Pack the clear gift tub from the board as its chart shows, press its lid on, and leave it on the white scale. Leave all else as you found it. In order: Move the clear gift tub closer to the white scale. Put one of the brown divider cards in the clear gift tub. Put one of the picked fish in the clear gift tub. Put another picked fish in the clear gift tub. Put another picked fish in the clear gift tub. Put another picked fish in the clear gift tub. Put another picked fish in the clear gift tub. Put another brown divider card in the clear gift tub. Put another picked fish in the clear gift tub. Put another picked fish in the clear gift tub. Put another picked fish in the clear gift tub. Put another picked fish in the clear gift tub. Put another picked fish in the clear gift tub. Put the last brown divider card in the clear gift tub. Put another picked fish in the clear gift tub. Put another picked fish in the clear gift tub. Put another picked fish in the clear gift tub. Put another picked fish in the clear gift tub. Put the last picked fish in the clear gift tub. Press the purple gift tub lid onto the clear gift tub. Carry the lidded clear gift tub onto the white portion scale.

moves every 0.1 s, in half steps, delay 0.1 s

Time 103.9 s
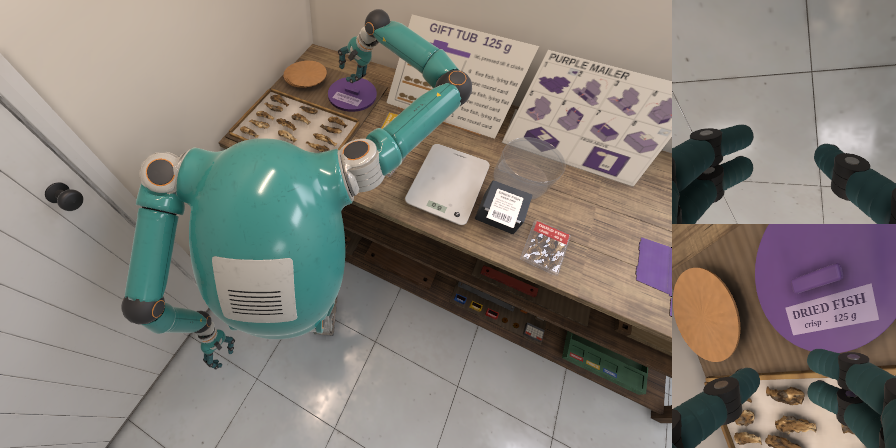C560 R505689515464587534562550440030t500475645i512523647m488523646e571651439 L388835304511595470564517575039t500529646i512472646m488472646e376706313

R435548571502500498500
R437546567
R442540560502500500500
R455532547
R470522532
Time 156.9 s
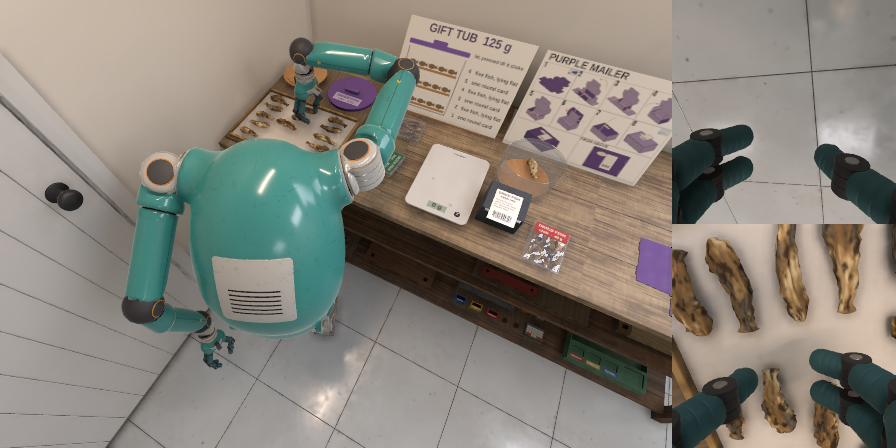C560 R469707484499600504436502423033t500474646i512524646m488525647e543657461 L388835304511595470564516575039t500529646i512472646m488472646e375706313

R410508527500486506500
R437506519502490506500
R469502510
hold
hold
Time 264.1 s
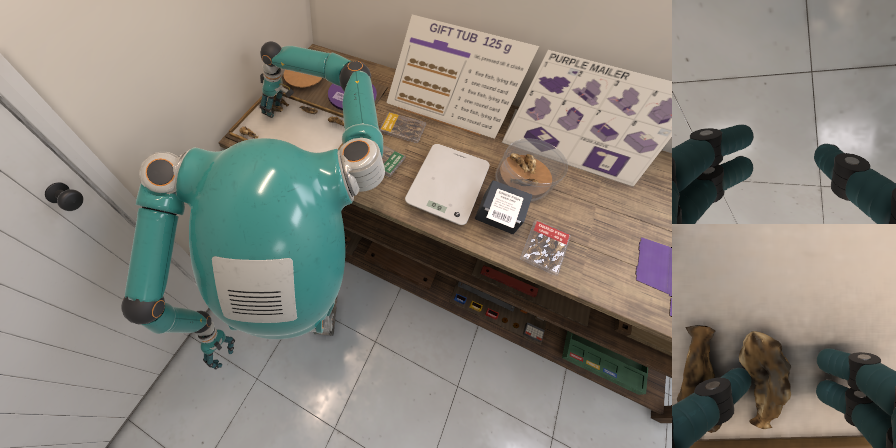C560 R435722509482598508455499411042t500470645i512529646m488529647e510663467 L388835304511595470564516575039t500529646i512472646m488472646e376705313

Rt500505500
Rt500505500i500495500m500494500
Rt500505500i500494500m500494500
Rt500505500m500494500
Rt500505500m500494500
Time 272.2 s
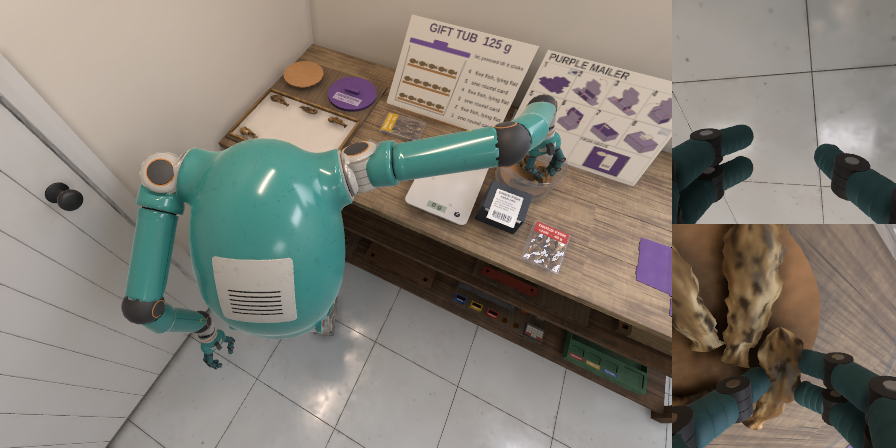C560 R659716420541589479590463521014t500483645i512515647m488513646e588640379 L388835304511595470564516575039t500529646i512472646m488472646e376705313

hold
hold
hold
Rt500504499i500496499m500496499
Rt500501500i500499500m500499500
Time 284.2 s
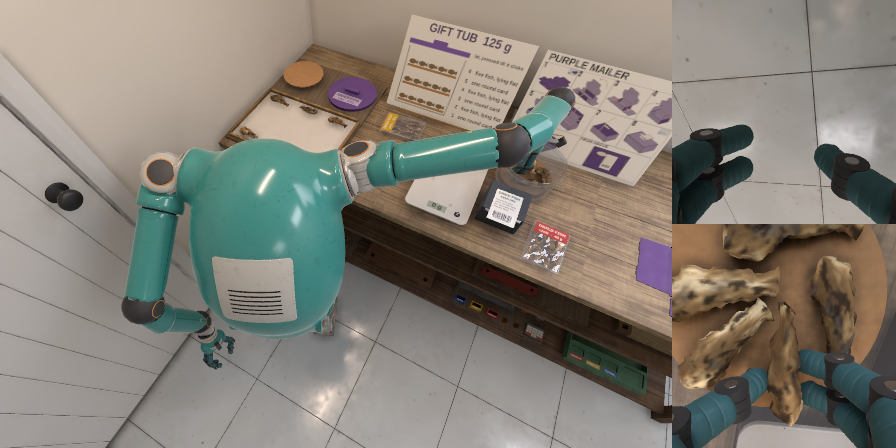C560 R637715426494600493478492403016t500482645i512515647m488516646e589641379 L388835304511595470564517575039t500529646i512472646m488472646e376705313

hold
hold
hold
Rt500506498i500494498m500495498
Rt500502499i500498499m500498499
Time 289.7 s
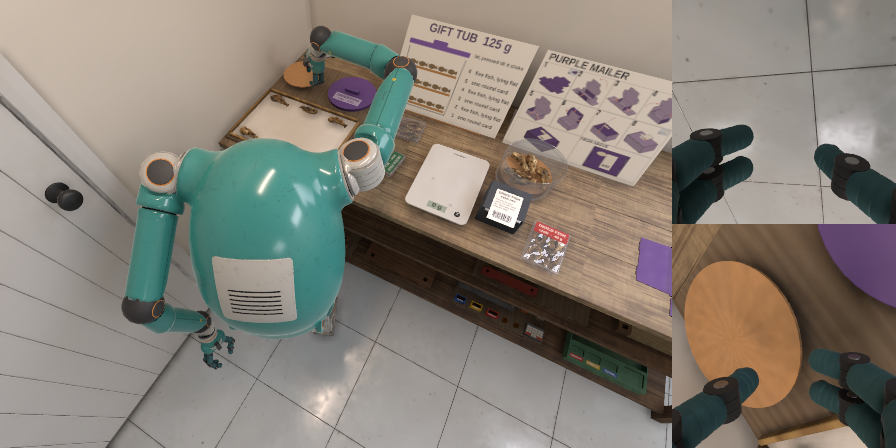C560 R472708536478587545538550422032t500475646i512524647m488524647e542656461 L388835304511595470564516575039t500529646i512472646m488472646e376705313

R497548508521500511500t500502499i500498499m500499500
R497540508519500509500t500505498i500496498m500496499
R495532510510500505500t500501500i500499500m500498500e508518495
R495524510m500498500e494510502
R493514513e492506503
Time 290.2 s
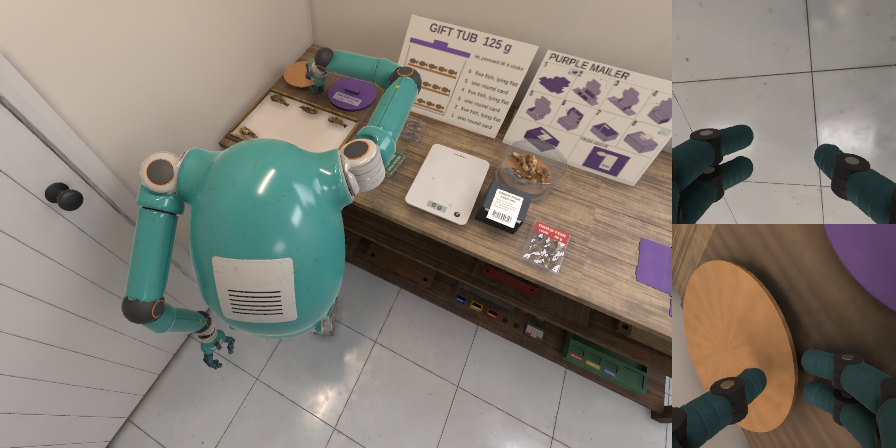C560 R471718539472577557534564431021t500481645i512519646m488520646e546663460 L388835304511595470564517575039t500529646i512472646m488472646e376705313

R495508512
hold
hold
hold
Rt500505500i500494500m500496500
hold
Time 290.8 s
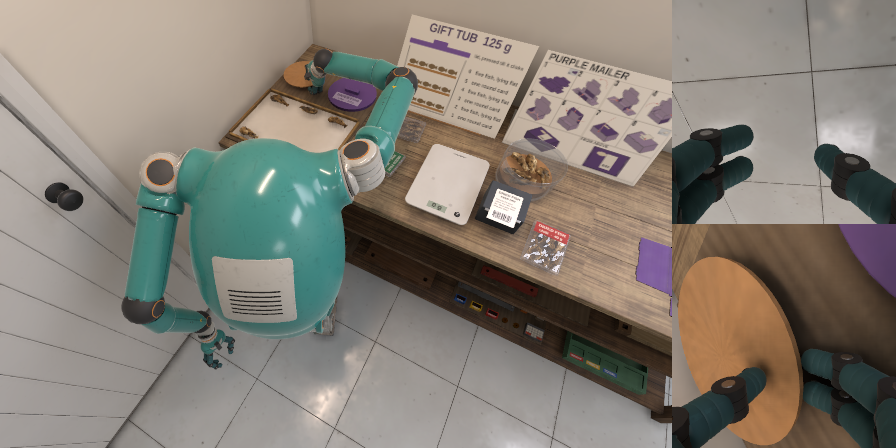C560 R470719541472577557534564431022t500480646i512519647m488519646e543664461 L388835304511595470564516575039t500529646i512472646m488472646e376705313

Rt500505500i500494500m500496500
Rt500505500i500494500m500495500
Rt500505500i500494500
Rt500500499i500499499m500495500
Rt500503498i500497498m500499499
Rt500507497i500494497m500496498
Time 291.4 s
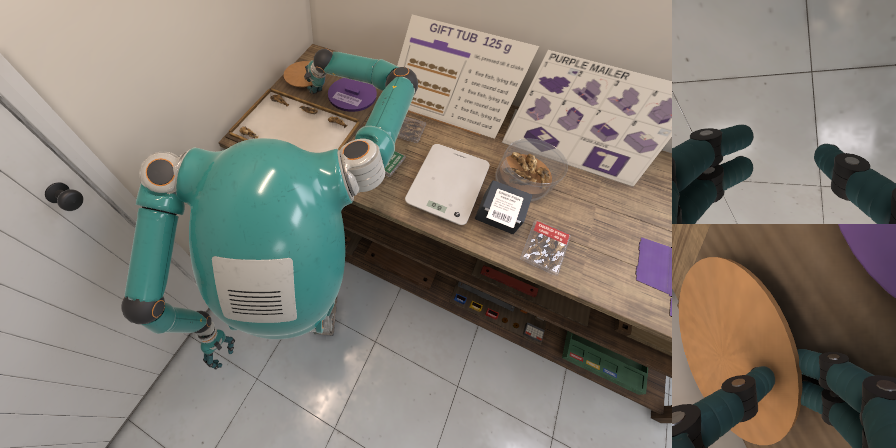C560 R470719541472577557534564431011t500485646i512513647m488513647e544664461 L388835304511595470564516575039t500529646i512472646m488472646e376705313

Rt500512496i500491497m500494497
Rt500512496i500491497
Rm500493498
R500502500500500500500t500510496
R498488502m500493497
R496462506
R495442514
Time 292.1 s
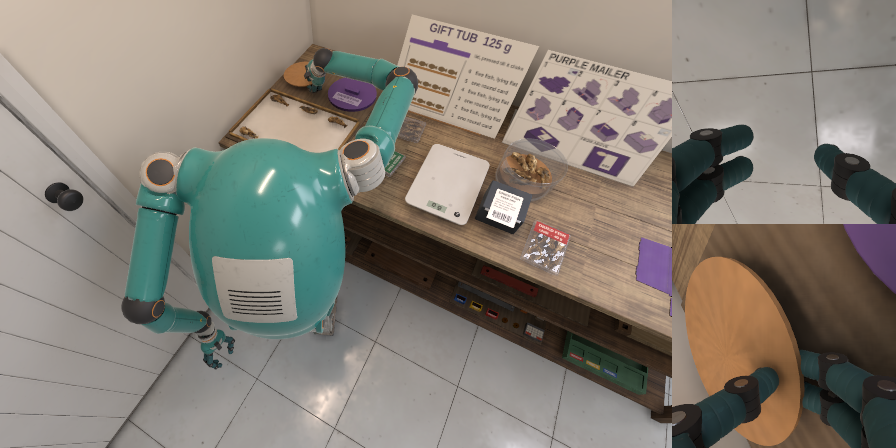C560 R470719541472577558534564431006t500488645i512511647m488512646e544664461 L388835304511595470564517575039t500529646i512472646m488472646e376706313

R491436519
R488436523
R488434525i500494498m500495499
R495428516500502500500
R512420497500508500500
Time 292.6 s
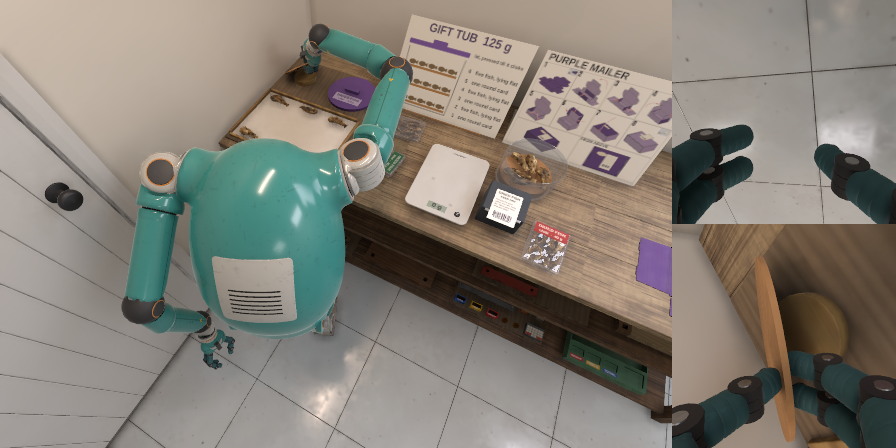C560 R467702546472577557534564431001t500491644i512507645m488509644e539657462 L388835304511595470564516575039t500529646i512472646m488472646e376705313

R540424473500518498500t500507497e531448480 Le500500500
R569440451498530498500t500508497e554446466
R588452438498538500500e567456457
R591458433498540500500m500496499
R593460431500540500500
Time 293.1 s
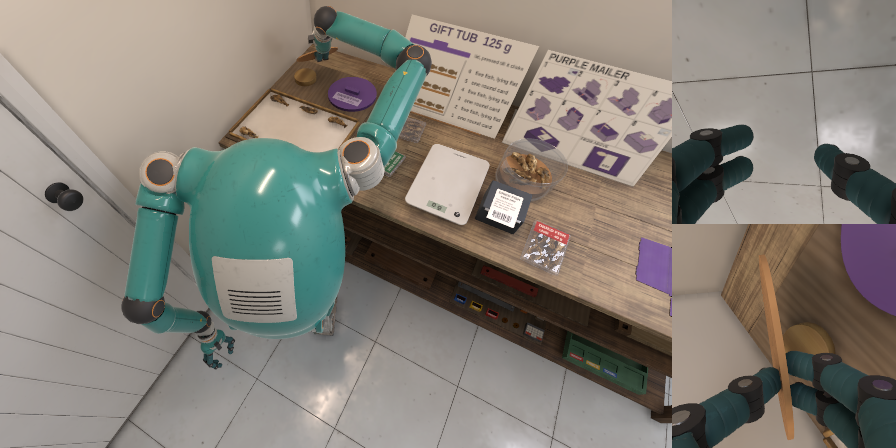C560 R483683536486577562516563424000t500491644i512507645m488509645e548645456 L388835304511595470564517575039t500529646i512472646m488472646e376705313

R591460431500540500500
R593466431500540498500
R595470431498542498500
R597474431498542500500
R595478431498542500500e544482443
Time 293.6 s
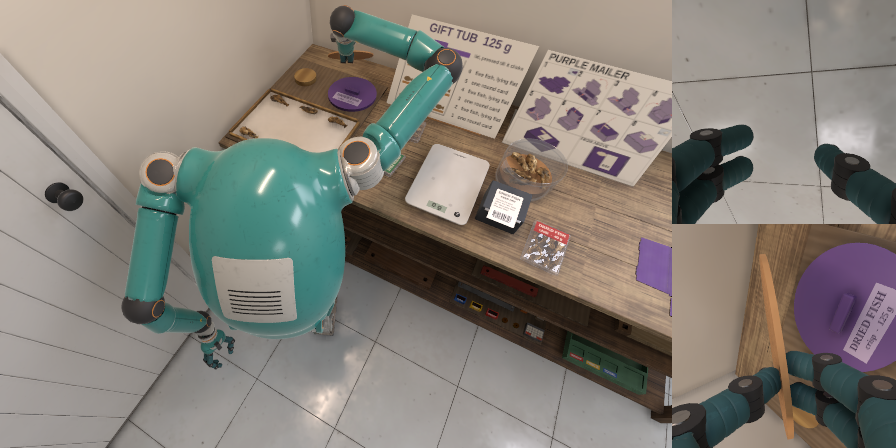C560 R509673518510577563488564424000t500491645i512507645m488509645e564639443 L388835304511595470564516575039t500529646i512472646m488472646e376705313

R595480431500542498500
R597482429500544498500
R597486429500544500500
R597490431500542500500
R599494431498542498500
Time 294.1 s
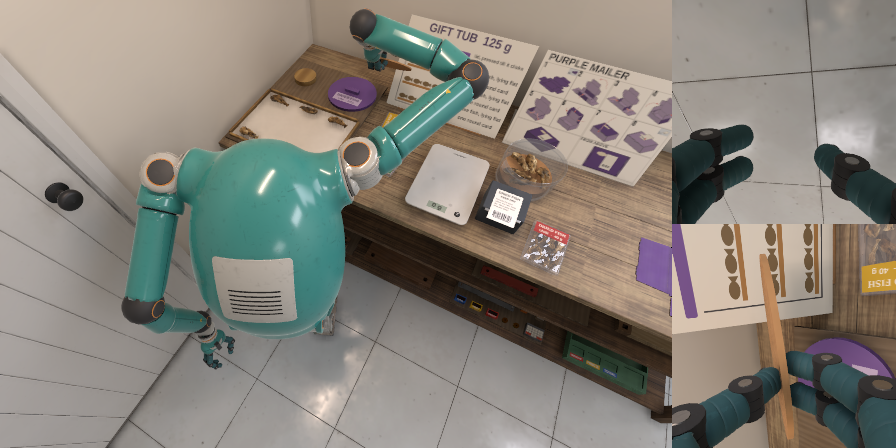C560 R536669499533577555459564435000t500491645i512507645m488509645e576636427 L388835304511595470564516575039t500529646i512472646m488472646e376705313

R599500431498544498500
R597502431498544500500t500509496m500495498
R599502431500544498500
R597502431500542498500
R599502431500542498500
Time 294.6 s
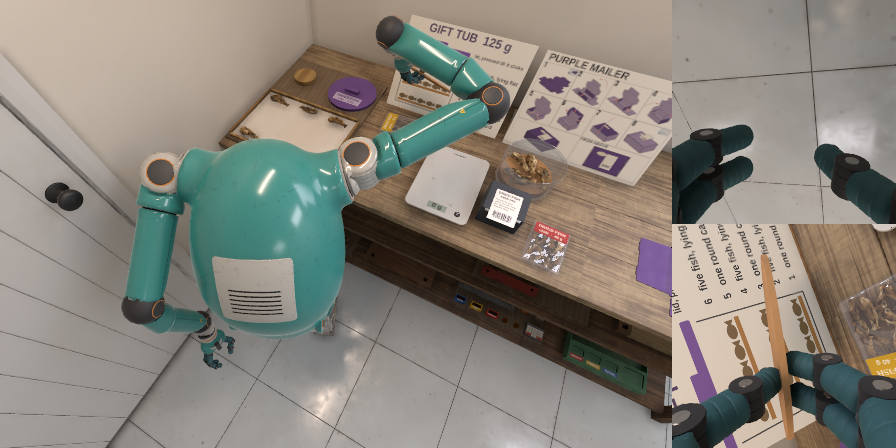C560 R564669480553576538438565456000t500491645i512507645m488509645e585639409 L388835304511595470564516575039t500529646i512472646m488472646e376705313

R597502431500542500500
R599500433500544500500
R599500433498544498500
R597502433498542498500e508514441
R599502431500542498500e504516446
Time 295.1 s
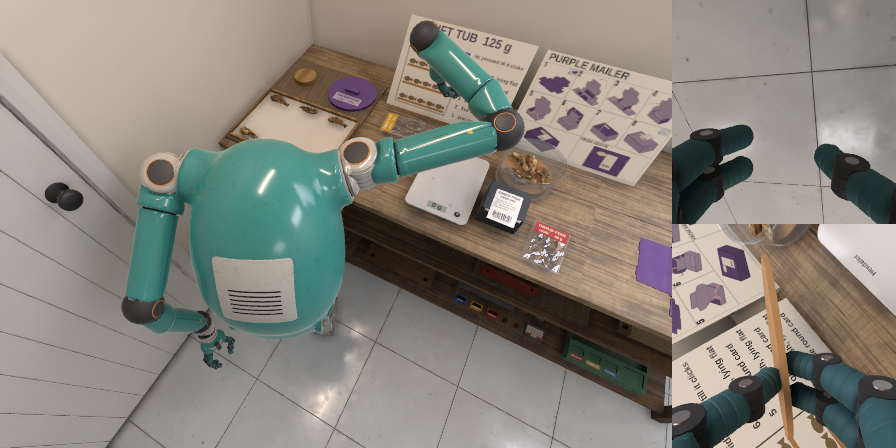C560 R591669461563576514426565483000t500491645i512507645m488509645e589641391 L388835304511595470564516575039t500529646i512472646m488472646e376705313

R599502431500542498500e500508448
R599506431500542498500e494492450
R599504433500542498500e489478455
R599504433500542498500e483464463
R597504433500542498500e482460475
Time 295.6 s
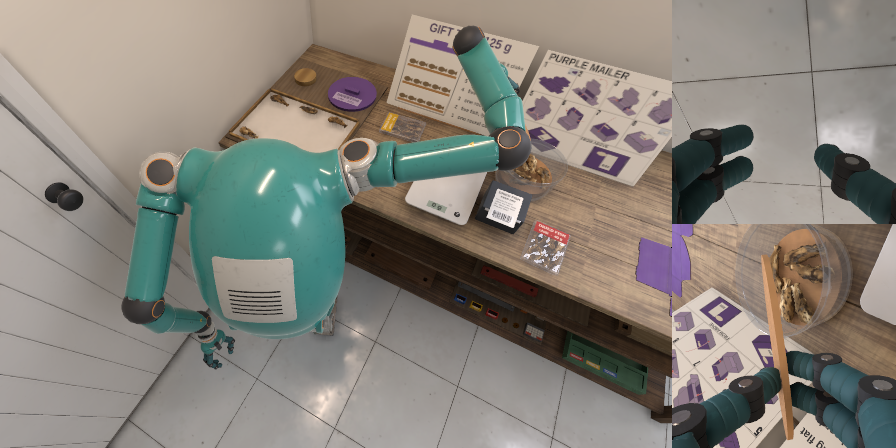C560 R618670442564576488425565513000t500491645i512507645m488509645e588641377 L388835304511595470564516575039t500529646i512472646m488472646e376706313

R584502442500536496500e485466487
R563502457500526496500
R538502475500514496500
R515502489500506498500
R502500498
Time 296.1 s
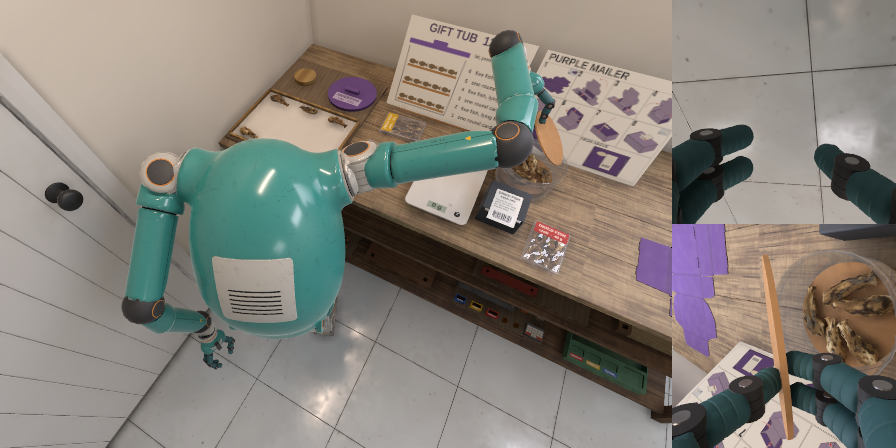C560 R636671430561574472432567531000t500491645i512507645m488509645e585635373 L388835304511595470564516575039t500529646i512472646m488472646e376706313

hold
hold
R508522497502500504500
R516544493505500508500
R521552488503500510500
R523550488503500508500
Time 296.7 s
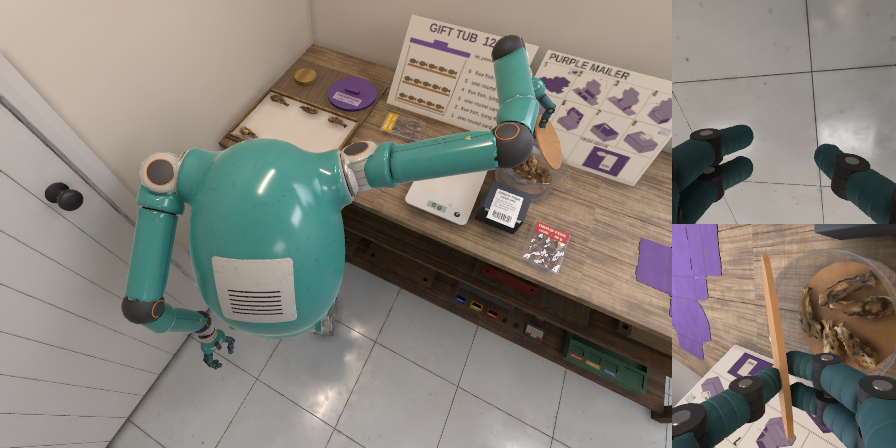C560 R637675429558577473431564532000t500491645i512507645m488509645e585635373 L388835304511595470564516575039t500529646i512472646m488472646e376705313

R521544490
R516538493
R502536498
R490536503e504508500
R482538507
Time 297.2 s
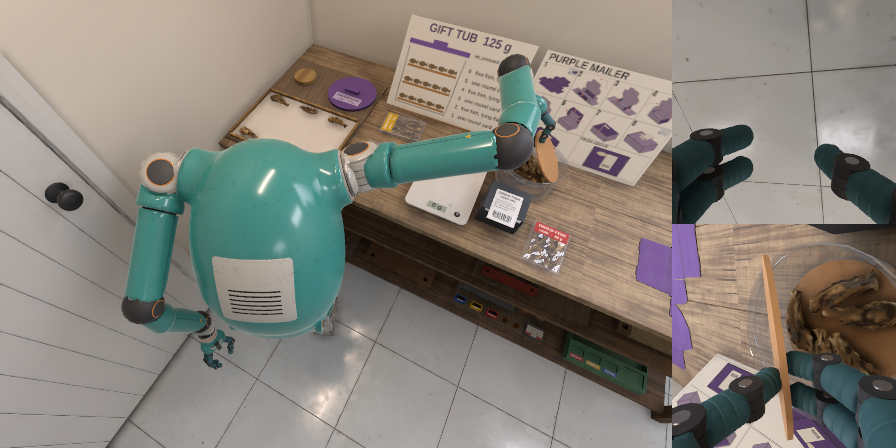C560 R642686427556579474429562533000t500491645i512507645m488508645e585635372 L388835304511595470564516575039t500529646i512472646m488472646e376705313

R481538509
R481536509
R482530507
R490518505
hold
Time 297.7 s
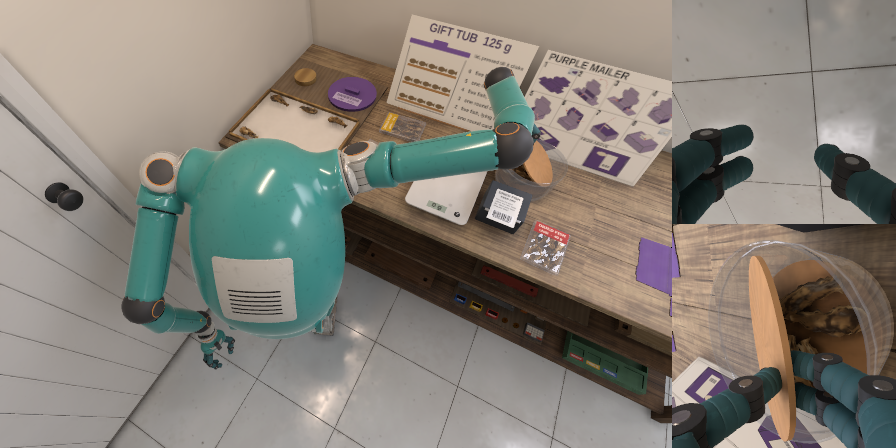C560 R637697429556579474429562533000t500491644i512508646m488509645e586636374 L388835304511595470564517575039t500529646i512472646m488472646e376705313

hold
R500500500
Rt500506497i500496499m500496498
Rt500502499i500499499m500498499
R498498500t500499500i500501500m500501500
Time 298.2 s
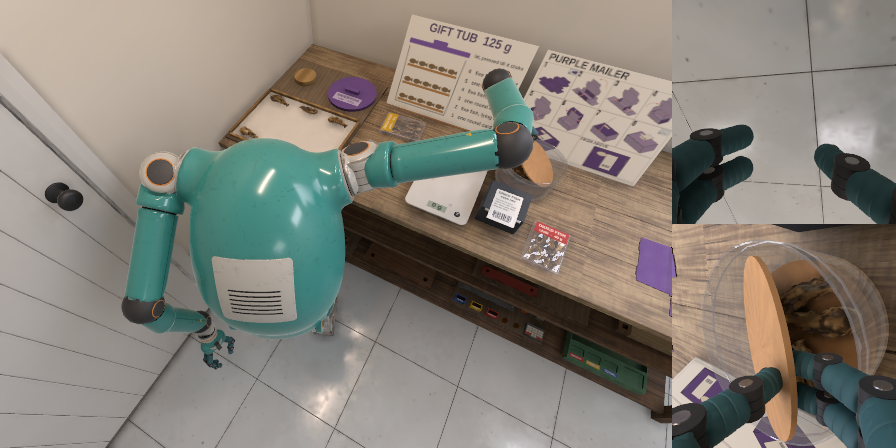C560 R636698429556579474428562533000t500491644i512508646m488509645e586636374 L388835304511595470564516575039t500529646i512472646m488472646e376705313

R496496502t500498500i500502500m500502500
R494492502502500502500t500497500i500503500m500503500
R486478507507500516500t500496500i500504500m500504500
R479462512514500529500t500487500i500513500m500513500
R467454514517498539500t500485501i500515500m500514501
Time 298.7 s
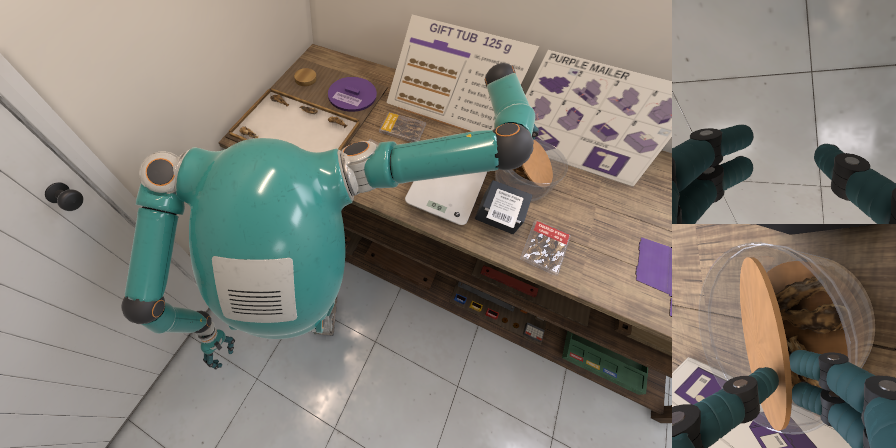C560 R634694431550584477424555535008t500487645i512512646m488513645e586636373 L388835304511595470564516575039t500529646i512472646m488472646e376705313

R455454515515494541500t500487501m500512501e501510488
R427470517506484532500e501510488
R397488521497470520500e499504490
R381500521493462513500i500502500e498500494
R377506521493460511500m500501500e500502502
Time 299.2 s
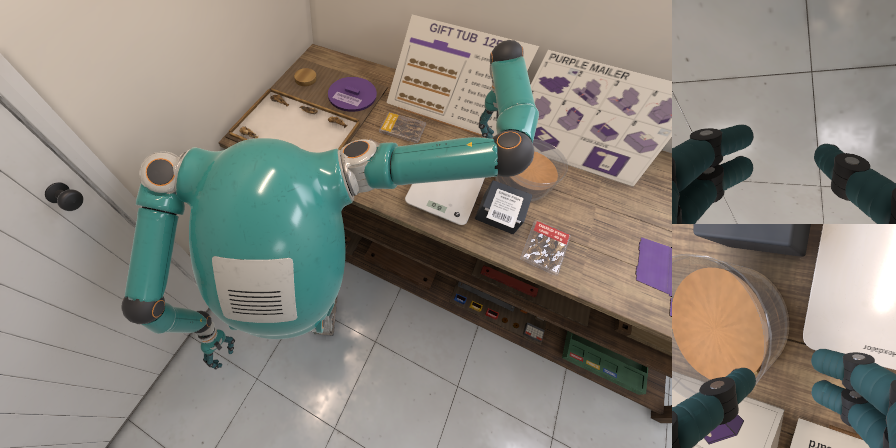C560 R614687435527595488407529523036t500473646i512526646m488526646e586637370 L388835304511595470564516575039t500529646i512472646m488472646e376705313

R375512519491460513500e505504512
R373516521491460513500e508504524
R371520521493460513500e508506533
R371522521493458513500e511510545
R371520521495458512500
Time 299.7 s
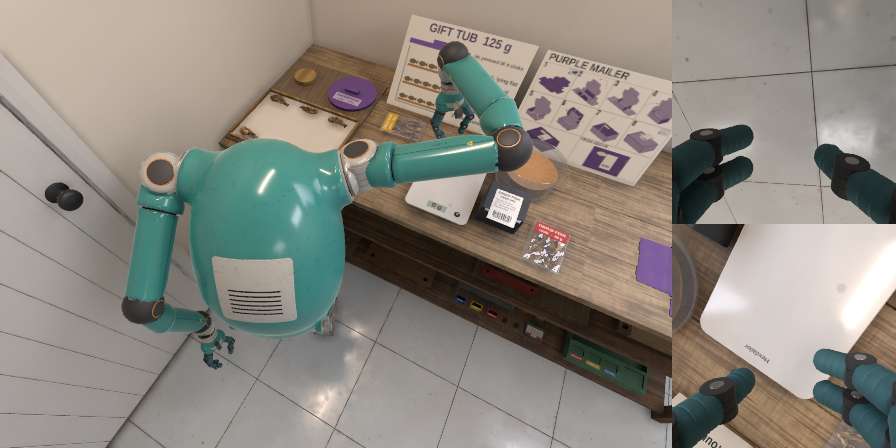C560 R579690440522597490403520485037t500472646i512527646m488527646e587638374 L388835304511595470564516575039t500529646i512472646m488472646e376706313

R371520523495458512500
R369522521495458512500
R369522521495458512500
R371520521495458512500
R371520521497458512500
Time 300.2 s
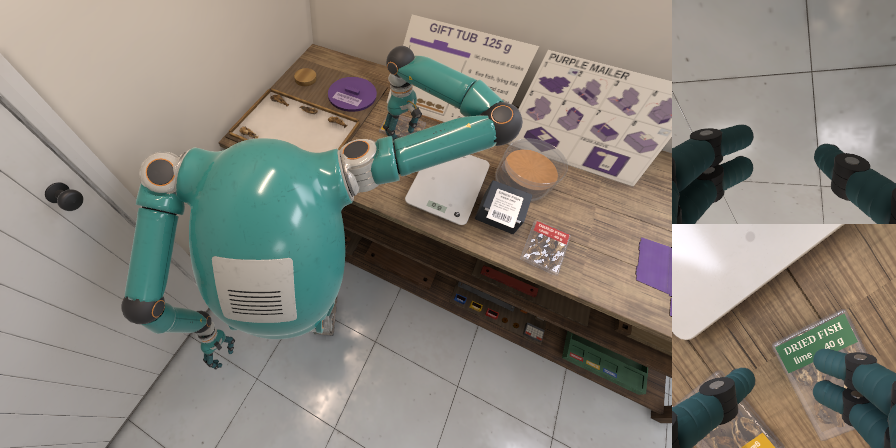C560 R544696446516598493415510448037t500472646i512527646m488527646e588641395 L388835304511595470564517575039t500529646i512472646m488472646e376705313

R371520521497458510500e467514629
R371520521499458510500e451516632
R373520521499458510500e437520629
R371522521499458510500e425526626
R371520521501458510500e414520614
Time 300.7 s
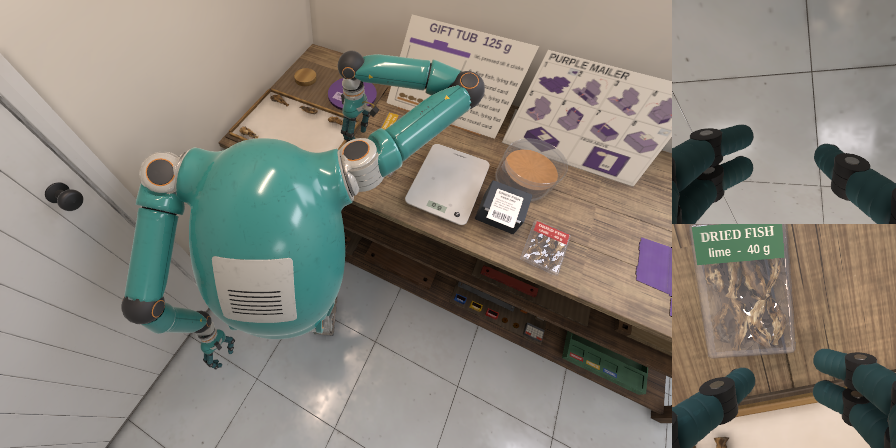C560 R509701451510599495442502418037t500472646i512527646m488527646e577646430 L388835304511595470564517575039t500529646i512472646m488472646e375706313

R373520521501458510500
R373520521501456510500
R373520521501456510500
R375518521503458508500
R383518518503462508500e397516549
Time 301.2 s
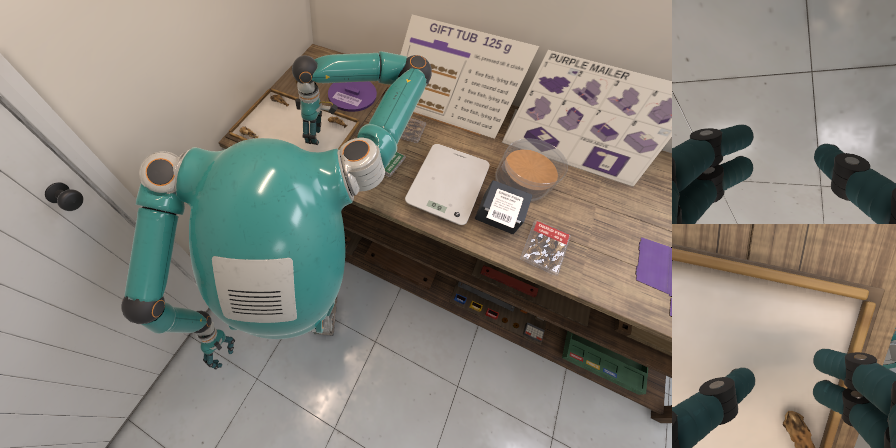C560 R474706457503600498479499402037t500472646i512527646m488527646e550653457 L388835304511595470564517575039t500529646i512472646m488472646e375705313

R409514515503470508500
R437510511502478506500
R470506506
R490502503502496502500
hold
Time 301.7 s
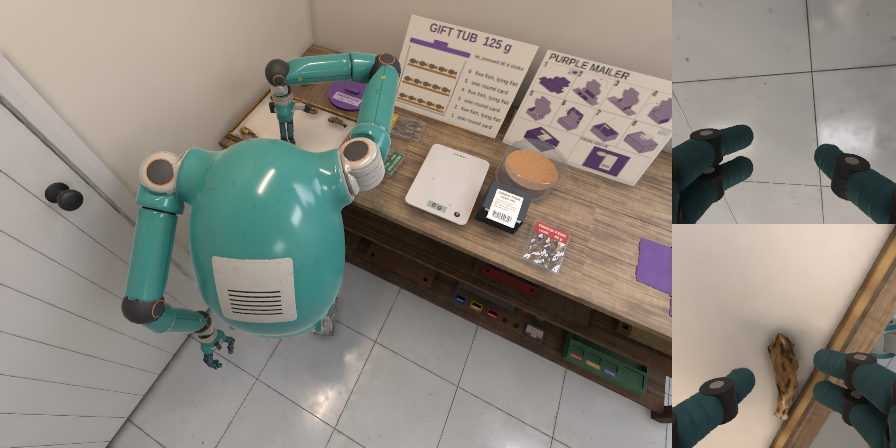C560 R456709460500600500499500400037t500472646i512527646m488527646e531656465 L388835304511595470564516575039t500529646i512472646m488472646e376705313

hold
R486520503500506500500t500499500i500501500m500501500
R472538506500508500500
R476544506500506500500
R486538503500504500500t500499500m500501500
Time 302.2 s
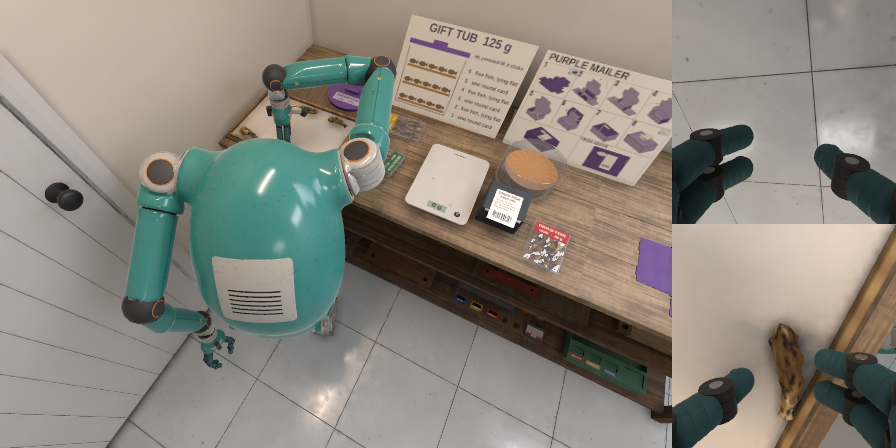C560 R452714460499600500496500400038t500472646i512528646m488527646e528658466 L388835304511595470564517575039t500529646i512472646m488472646e376706313

R496524506
R499510510
R501506512
R501510512
R501518508
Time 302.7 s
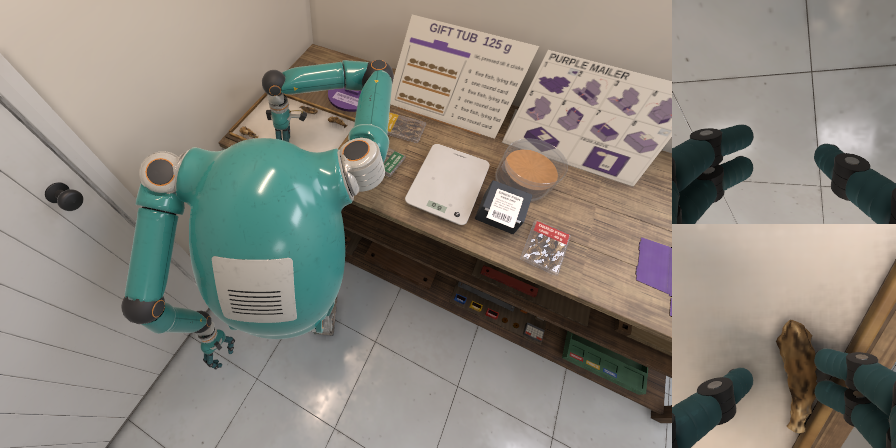C560 R452719463499600500495500400040t500471646i512528646m488528646e526662466 L388835304511595470564516575039t500529646i512472646m488472646e376705313

R500522504
R500516502
R500506500
hold
hold
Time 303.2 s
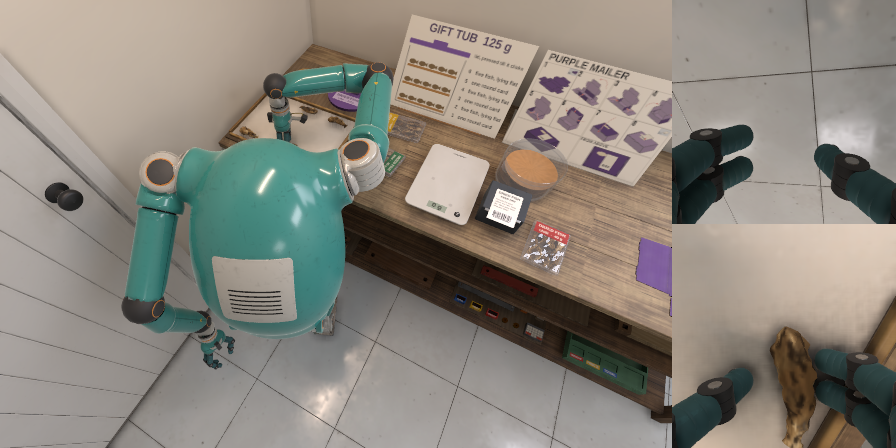C560 R452723464499600500495500400040t500471646i512528646m488528646e526664466 L388835304511595470564516575039t500529646i512472646m488472646e376705313

hold
R500500500
Rt500505500i500496500m500495500
hold
Rt500505500i500496500
Rt500505500i500496500m500495500
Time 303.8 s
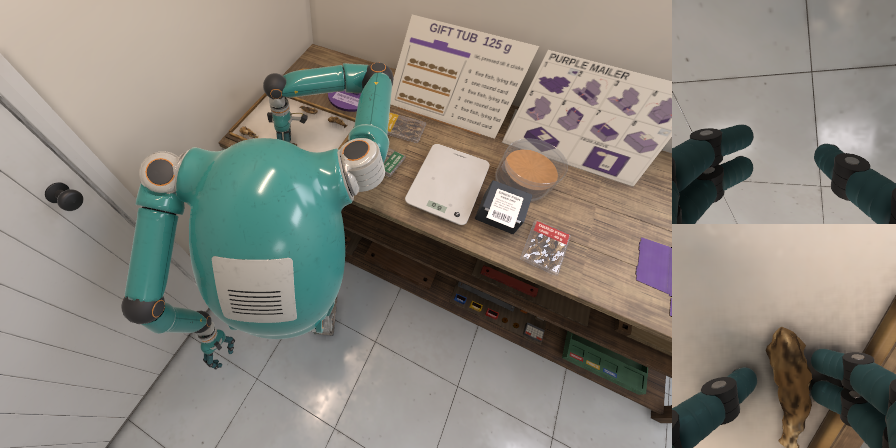C560 R452723464499600500495500400033t500474646i512525646m488525646e526664466 L388835304511595470564516575039t500529646i512472646m488472646e376705313

Rt500505500i500496500m500495500
Rt500505500i500496500
Rt500506500i500496500m500495500
Rt500505500i500496500m500495500
Rt500506499i500496500
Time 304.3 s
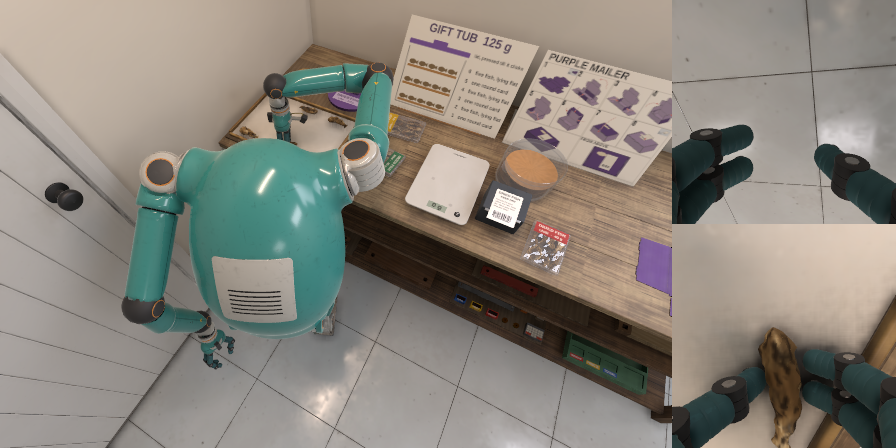C560 R452723464499600500495500400021t500481646i512520646m488519646e526664466 L388835304511595470564516575039t500529646i512472646m488472646e376705313

Rt500506499i500496500m500495500
Rt500503500i500496500m500498500
Rt500501500i500499500m500499500
Rt500504498i500498499m500497498
Rt500508497i500496498m500494498
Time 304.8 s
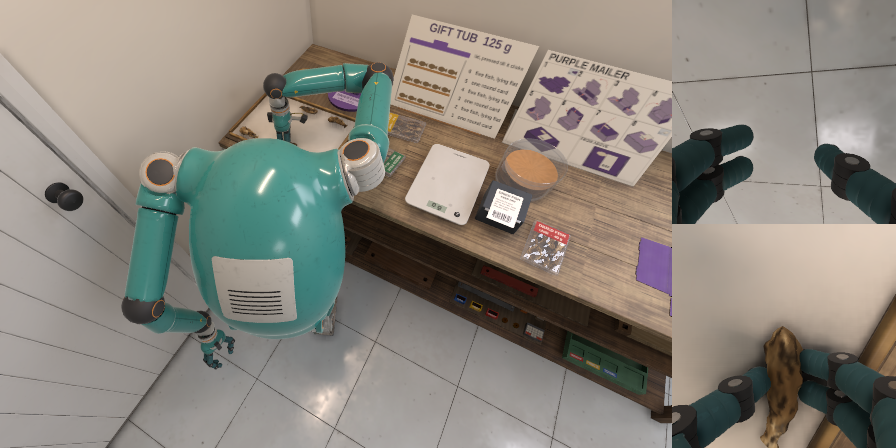C560 R452723463499600500495500400016t500483646i512517647m488517647e526664466 L388835304511595470564516575039t500529646i512472646m488472646e376705313

Rt500509496i500494498m500493497
hold
R500486500m500493498
R500458500i500494498
R518440499500504500500
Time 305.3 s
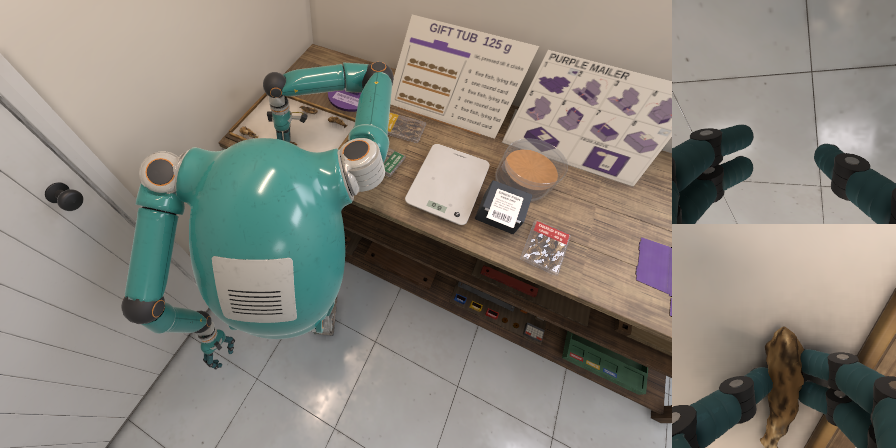C560 R452722463499600500495500400014t500485645i512517646m488516646e526663466 L388835304511595470564517575039t500529646i512472646m488472646e376705313

R549440490500508498500
R583452486500514498500
R609472482502518496500e603470461
R625486481502520496500
R627488483500522496500
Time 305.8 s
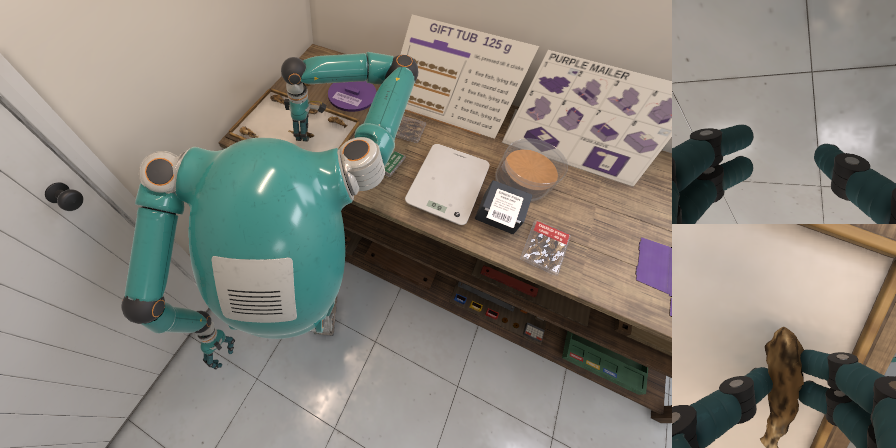C560 R471708461501600502484502401014t500485645i512517646m488516646e542655461 L388835304511595470564517575039t500529646i512472646m488472646e376705313

R629488483500522496500
R629488483502522496500
R627488485502520494500
R627486485502520494500
R627486485502522496500
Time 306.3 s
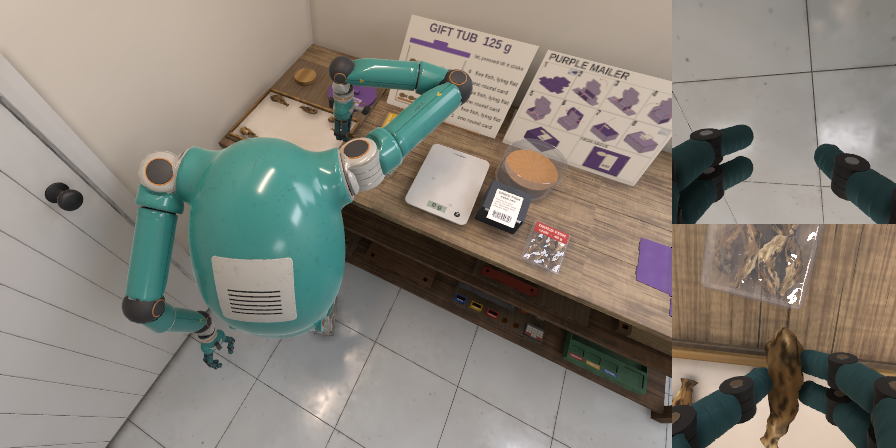C560 R506705456505600502465504407014t500485645i512517646m488516647e573650437 L388835304511595470564517575039t500529646i512472646m488472646e376705314

R629488485502522496500
R629488487502520496500
R629488485502522496500
R627488483504522496500e511474371
R627488483504520496500e502482384
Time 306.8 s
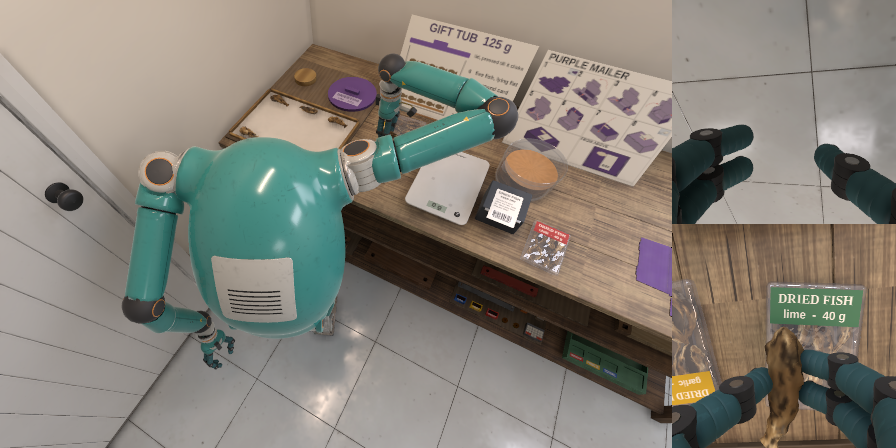C560 R542702453508600503446507416014t500485645i512517646m488516647e588642401 L388835304511595470564516575039t500529646i512472646m488472646e376705314

R627486483504520496500
R627486483504522496500
R627488479504522496500
R627488477504520496500e486492441
R627488477504520496500e489496453
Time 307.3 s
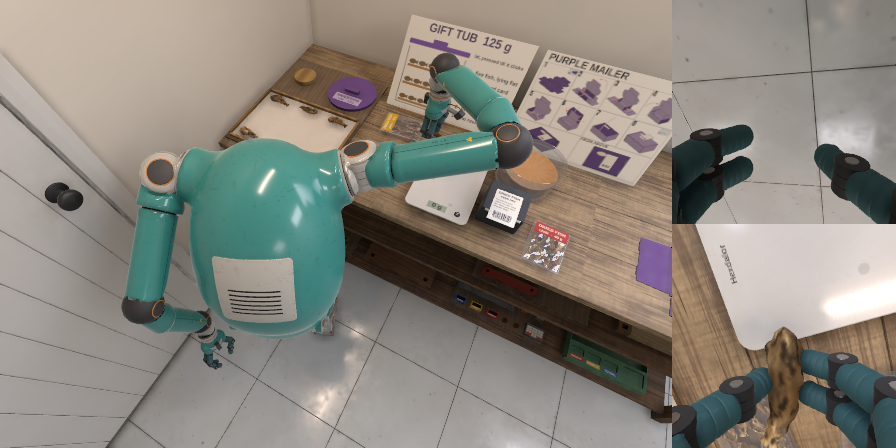C560 R576698448512599505431511428014t500485645i512517646m488516647e586636374 L388835304511595470564516575039t500529646i512472646m488472646e376705313

R629488477504522496500e489496465
R626488473504522496500e492496474
R624488467506522496500e495500482
R622488463506520496500e495500484
R623492457504520496500e497502490
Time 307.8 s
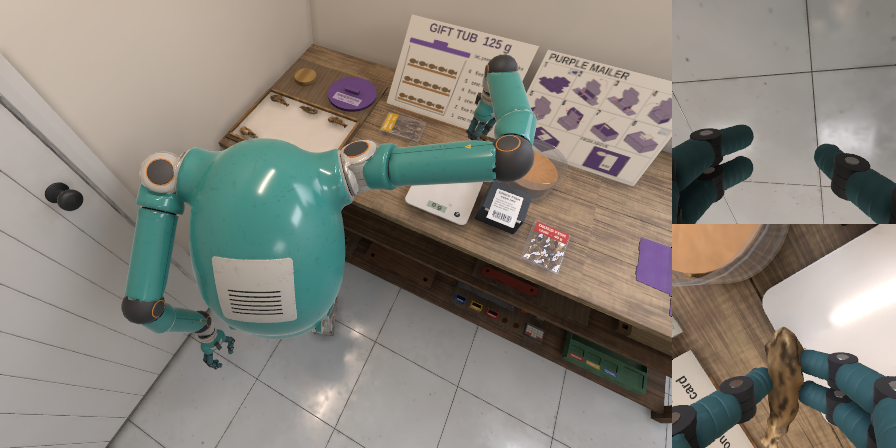C560 R611695441515599506419516444014t500485645i512517646m488516647e584636365 L388835304511595470564517575039t500529646i512472646m488472646e376705313

R623494451506522496500e500502496
R621498447506522496500e502504500
R618500445504520496500e507508512
R615502448506520496500e509510519
R597502459506518496500e512512525
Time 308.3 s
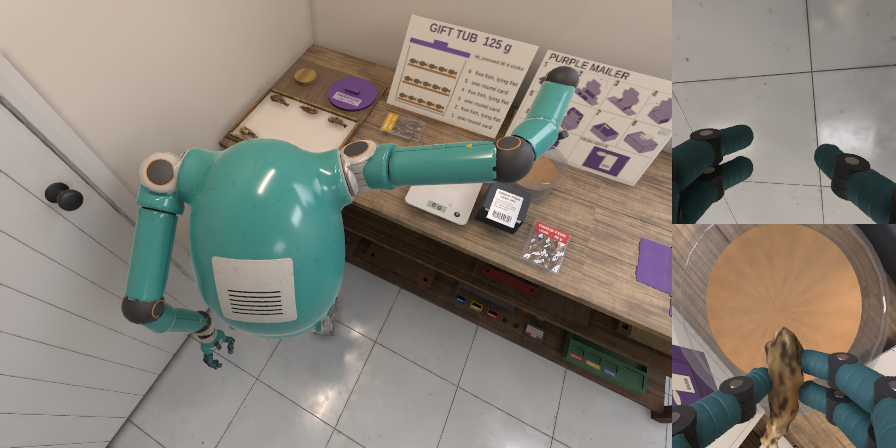C560 R644694427518598507410519461014t500485645i512517646m488516647e585637365 L388835304511595470564517575039t500529646i512472646m488472646e376705313

R572502473504512496500
R545502487502506496500
hold
R502500500
hold
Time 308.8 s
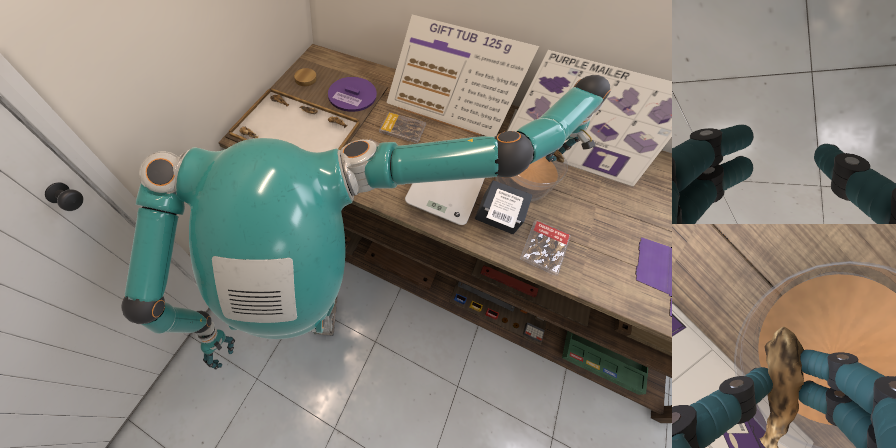C560 R658694422521597508408522469014t500485645i512517646m488516647e587639371 L388835304511595470564517575039t500529646i512472646m488472646e376705313

hold
R504518500498488500500
R510536497496474502500
R510544497498470502500
R508544497498474502500t500506498i500493498m500492497
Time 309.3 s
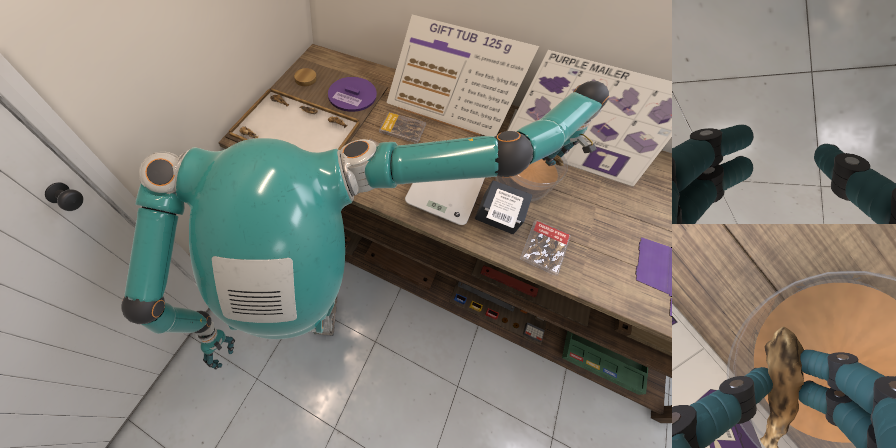C560 R659699421519598509412521458014t500485645i512517646m488516647e587640372 L388835304511595470564516575039t500529646i512472646m488472646e376705313

R506538498498484502500
R504532500
R504526500
R502522500
R500514498
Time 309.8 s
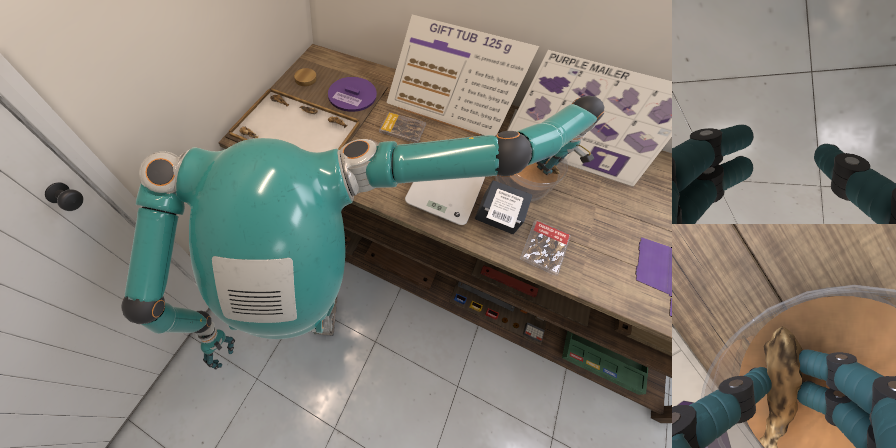C560 R660709421517598510416520449014t500484645i512516646m488515646e588642374 L388835304511595470564516575039t500529646i512472646m488472646e376705313

hold
hold
hold
Rt500506498i500496498m500495498
Rt500502500i500499500m500498500
Rt500499500i500501500m500501500
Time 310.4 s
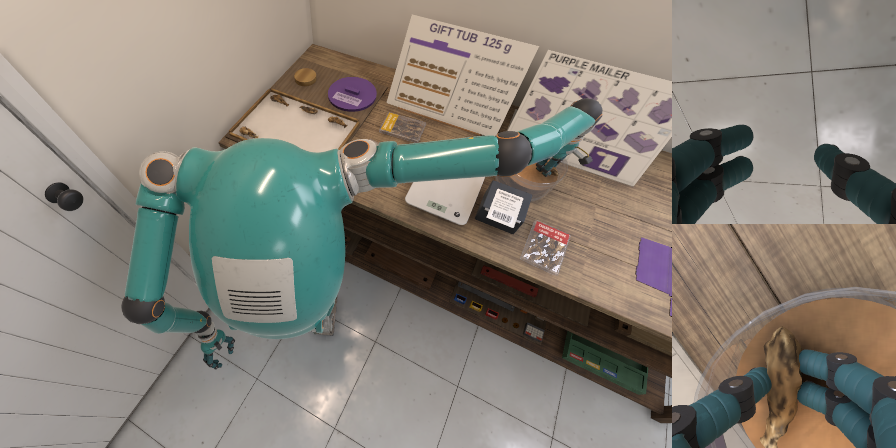C560 R660710421517598510416520449014t500484645i512516646m488515646e588643374 L388835304511595470564516575039t500529646i512472646m488472646e376705313

Rt500498500i500502500m500502500
Rt500497500i500503500m500503500
Rt500496500i500504500m500504500
Rt500492500i500507500m500507500
hold
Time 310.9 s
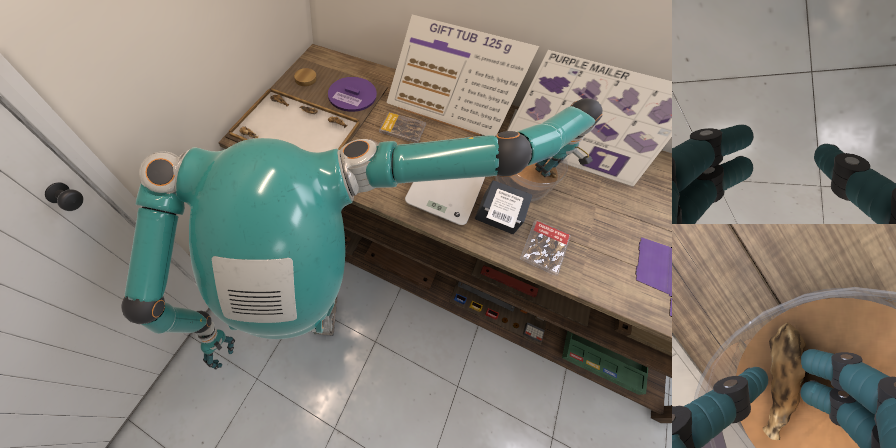C560 R660710421517598510416520449022t500480646i512520646m488519646e588643374 L388835304511595470564516575039t500529646i512472646m488472646e376705313

hold
hold
R500496500m500501500
R500478502e500504496
R498454502
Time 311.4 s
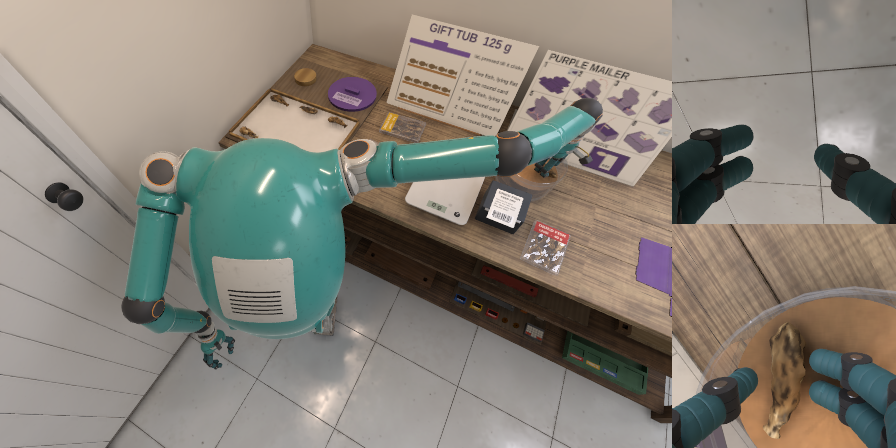C560 R660709421517598510416520449033t500474646i512525646m488524646e588642374 L388835304511595470564517575039t500529646i512472646m488472646e376705313

R482432507
R463426515500498500500
R426450529498494502500
R395478542498492502500e483484455
R381492549498492502500e485488461
